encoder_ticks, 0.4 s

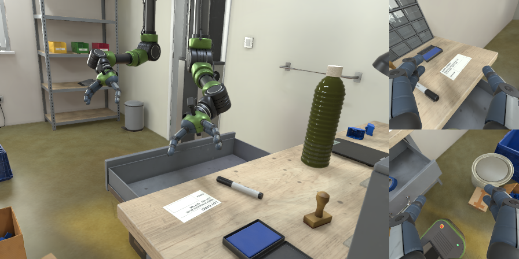R joints -17 -8 99 61 -82 40, 447 53 255, 46 57 -69, 73 -68 -8, 111, tips 0 -65 146, 12 64 146, -12 64 146. L joints 62 -1 83 64 -55 5, 433 658 258, 61 73 -30, 66 -68 -32, 112, tips 0 65 146, 12 -64 147, -12 -64 147. Torso joints 816. Camera 889 1208 550, -60 -73 -32, -78 62 6
1852,1960,3172,2743,1113,2503,111,0,-65,146,12,64,146,-12,64,146,2757,2034,2993,2778,1427,2108,112,0,65,146,12,-64,147,-12,-64,147,816

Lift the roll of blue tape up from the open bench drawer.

1803,1978,3160,2733,1078,2422,111,0,-65,146,12,64,146,-12,64,146,2862,1982,3034,2874,1548,2091,112,0,65,146,12,-64,147,-12,-64,147,816
